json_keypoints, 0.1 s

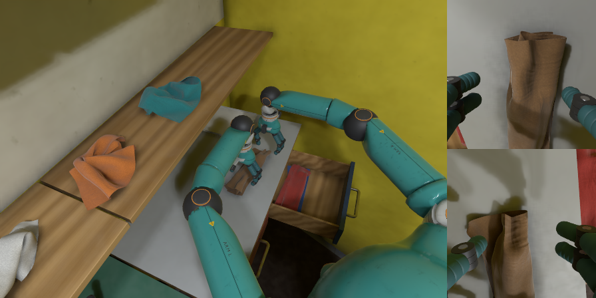R 669 -190 884, -2 1 -100, -91 -42 1, 69, tips 0 -44 145, 12 42 147, -12 42 147. L 596 -26 886, 1 0 -100, 91 42 1, 81, tips 0 50 146, 12 -49 146, -12 -49 146. Base. Camera 62 293 1659, 64 -30 -71, -49 -87 -7
{"right": {"points": [671.1, -191.3, 1003.6, 709.5, -171.5, 883.1, 628.6, -209.0, 884.1], "thumb": [0.0, -43.8, 145.3], "index": [11.5, 42.5, 146.8], "middle": [-11.5, 42.5, 146.9]}, "left": {"points": [594.8, -26.4, 1006.0, 642.3, -4.6, 886.6, 550.2, -47.4, 885.4], "thumb": [0.0, 49.8, 145.5], "index": [11.5, -48.7, 146.5], "middle": [-11.5, -48.8, 146.3]}, "base": [0.0, 0.0, 0.000]}

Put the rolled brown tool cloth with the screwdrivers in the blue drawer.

{"right": {"points": [678.2, -186.6, 1003.6, 716.5, -168.0, 882.8, 635.1, -204.9, 884.4], "thumb": [0.0, -44.2, 145.7], "index": [11.5, 42.8, 146.8], "middle": [-11.5, 42.8, 146.9]}, "left": {"points": [603.0, -20.3, 1006.0, 650.1, 0.7, 886.3, 557.2, -41.3, 885.8], "thumb": [0.0, 49.6, 145.4], "index": [11.5, -48.3, 146.4], "middle": [-11.5, -49.2, 146.2]}, "base": [0.2, 0.2, 0.000]}
